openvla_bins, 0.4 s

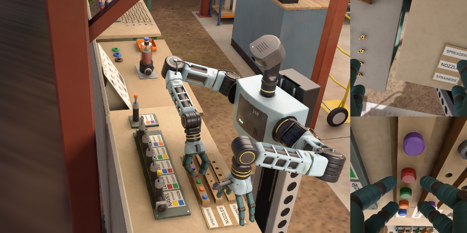R 93 232 1758, 12 99 9, 94 -14 31, 27, tips 18 -22 131, 19 21 131, -19 21 131, -19 -21 131. L 191 285 1339, -4 84 54, -45 -50 74, 112, tips 19 66 131, 19 -66 131, -19 -66 131, -19 66 131. Base. Camera 2076, 5 -84 -54

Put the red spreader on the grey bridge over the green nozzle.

128 131 130 128 128 128 55 128 130 128 128 126 128 128 127 128 128 129 128 128 128 128 128 128 128 255 128 128 128 128 128 128 128 128 128 128 128 128 128 128 128
